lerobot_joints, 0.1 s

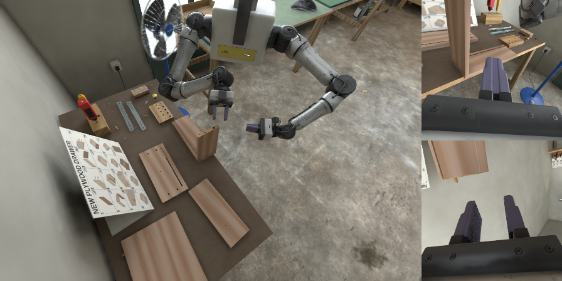R joints 59 15 -54 116 5 -94 52, 574 -17 1077, 92 11 -38, -13 99 -3, 35. L joints 79 52 -105 100 16 40 -124, 514 124 961, 7 -100 0, -100 -7 0, 0. Torso joints 283. Base. Camera 1087 9 1700, -53 -6 -85, -18 98 5
{"right_j1.pos": 58.6, "right_j2.pos": 14.8, "right_j3.pos": -54.2, "right_j4.pos": 116.3, "right_j5.pos": 4.9, "right_j6.pos": -93.9, "right_j7.pos": 52.0, "right_grip.pos": 38, "left_j1.pos": 79.4, "left_j2.pos": 51.9, "left_j3.pos": -104.8, "left_j4.pos": 99.9, "left_j5.pos": 16.3, "left_j6.pos": 40.1, "left_j7.pos": -124.3, "left_grip.pos": 0, "t1.pos": 283.5, "forward.pos": 0.0, "left.pos": 0.0, "turn_left.pos": 0.0}

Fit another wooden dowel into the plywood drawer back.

{"right_j1.pos": 62.6, "right_j2.pos": 13.1, "right_j3.pos": -50.9, "right_j4.pos": 115.2, "right_j5.pos": 23.9, "right_j6.pos": -101.9, "right_j7.pos": 44.1, "right_grip.pos": 75, "left_j1.pos": 79.4, "left_j2.pos": 52.0, "left_j3.pos": -104.8, "left_j4.pos": 100.0, "left_j5.pos": 16.3, "left_j6.pos": 40.1, "left_j7.pos": -124.3, "left_grip.pos": 0, "t1.pos": 283.1, "forward.pos": 0.0, "left.pos": -0.1, "turn_left.pos": 0.0}
